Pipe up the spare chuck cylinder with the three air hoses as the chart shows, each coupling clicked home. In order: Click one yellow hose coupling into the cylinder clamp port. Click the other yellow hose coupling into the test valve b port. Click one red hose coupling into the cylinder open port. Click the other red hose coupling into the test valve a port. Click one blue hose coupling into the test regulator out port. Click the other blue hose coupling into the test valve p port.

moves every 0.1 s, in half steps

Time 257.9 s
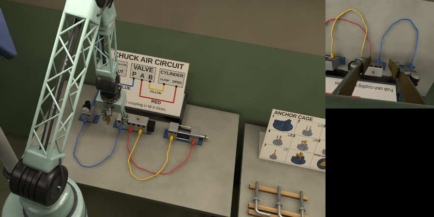C550 R457844511503599514402500520070e451643490

R497486489
R499496497
hold
hold
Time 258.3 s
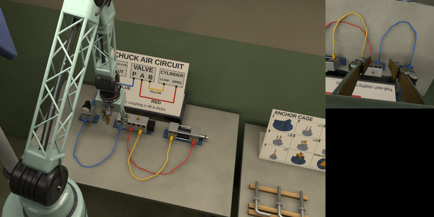C550 R457842510503599513402500520070e451641488

hold
hold
hold
hold
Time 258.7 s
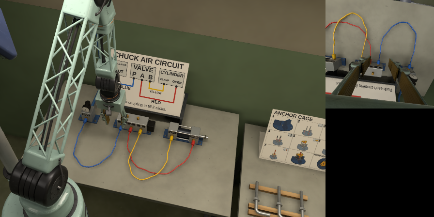C550 R457842510502599513402500520070e451641488

hold
hold
hold
